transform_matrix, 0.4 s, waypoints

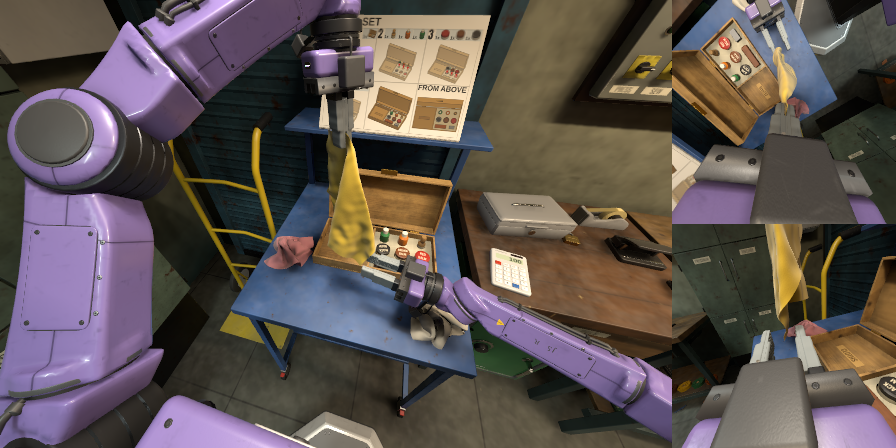R 448 32 983, 14 99 3, 99 -14 0, 33. L 500 116 1249, -10 -10 -99, -72 70 0, 2. Base. Camera 130 22 1411, 69 20 -69, 27 -96 0
right matrix: -0.006 0.990 0.144 0.448 -0.028 -0.144 0.989 0.032 1.000 0.002 0.028 0.983; gripper: 0.033
left matrix: -0.689 -0.718 -0.099 0.500 -0.711 0.696 -0.101 0.116 0.142 0.000 -0.990 1.249; gripper: 0.002
base: 0.000 0.000 0.000

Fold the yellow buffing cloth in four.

right matrix: -0.011 0.988 0.157 0.452 -0.070 -0.157 0.985 0.056 0.997 0.000 0.071 0.986; gripper: 0.031
left matrix: -0.690 -0.717 -0.099 0.499 -0.710 0.697 -0.102 0.116 0.142 0.000 -0.990 1.249; gripper: 0.000
